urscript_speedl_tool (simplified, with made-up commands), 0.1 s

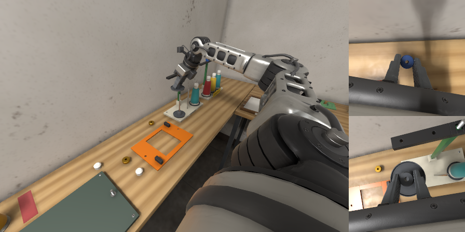R 17 262 626, -39 87 31, 63 1 78, 26. L -695 414 -91, -27 88 38, 81 0 58, 25. Base. Head -52 36. Camera 1241, 0 59 81, 100 0 0

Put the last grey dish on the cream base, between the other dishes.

right: speedl(in_tool([-0.040, 0.132, 0.042, 0.00, 0.00, 0.00]), a=5)
right: rq_move(254)
left: speedl(in_tool([0.000, 0.000, 0.000, 0.00, 0.00, 0.00]), a=5)
left: rq_move(254)
set_base([0.000, 0.000, 0.00])
set_head([0.00, 0.00])
